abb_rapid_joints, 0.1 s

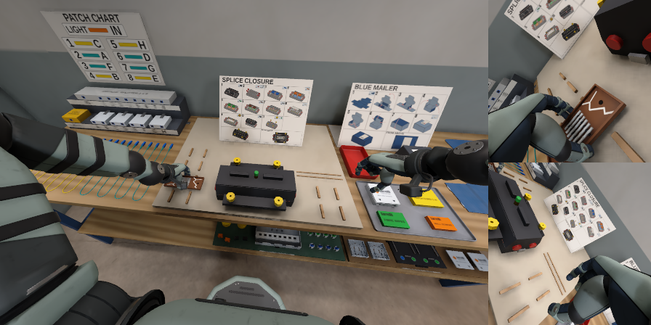R joints 170 70 39 126 66 -13 -54, 418 -296 220, -1 0 -100, 94 33 -1, 29, tips 13 11 104, 13 68 106, 5 36 62, -9 34 55. L joints 143 33 2 123 10 20 -29, 482 288 40, 1 1 -100, -100 2 -1, 54, tips 13 -6 105, 20 -72 106, 5 -72 105, -9 -34 51. Torso joints 675. Base. Head 6 49. Camera 131 7 585, 65 7 -75, 10 -99 0
T_ROB_R: MoveAbsJ [169.5,70.4,38.8,126.0,66.3,-13.4,-54.1], vmax, fine, tool0;
T_ROB_R: g_MoveTo 28.6;
T_ROB_R: Set_thumb [12.7,10.8,104.3];
T_ROB_R: Set_index [12.6,67.7,105.5];
T_ROB_R: Set_middle [5.1,36.4,62.0];
T_ROB_R: Set_ring [-8.8,34.0,55.2];
T_ROB_L: MoveAbsJ [142.5,32.6,1.9,123.0,10.1,19.9,-28.8], vmax, fine, tool0;
T_ROB_L: g_MoveTo 53.6;
T_ROB_L: Set_thumb [12.6,-5.6,104.8];
T_ROB_L: Set_index [19.9,-71.9,105.7];
T_ROB_L: Set_middle [5.1,-71.7,105.3];
T_ROB_L: Set_ring [-8.7,-33.6,51.0];
Set_torso [675.0];
Set_base [0.0,0.0,0.0];
Set_head [5.9,48.8];

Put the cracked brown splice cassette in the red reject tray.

T_ROB_R: g_MoveTo 29.0;
T_ROB_R: Set_thumb [12.9,10.9,104.3];
T_ROB_R: Set_index [12.6,67.6,105.5];
T_ROB_R: Set_middle [4.8,36.6,61.6];
T_ROB_R: Set_ring [-8.8,34.1,54.7];
T_ROB_L: MoveAbsJ [142.5,32.6,1.8,122.9,10.1,19.9,-28.9], vmax, fine, tool0;
T_ROB_L: g_MoveTo 39.0;
T_ROB_L: Set_thumb [12.7,-17.0,104.5];
T_ROB_L: Set_index [19.6,-66.8,105.6];
T_ROB_L: Set_middle [5.0,-64.8,104.3];
T_ROB_L: Set_ring [-8.8,-35.4,47.6];
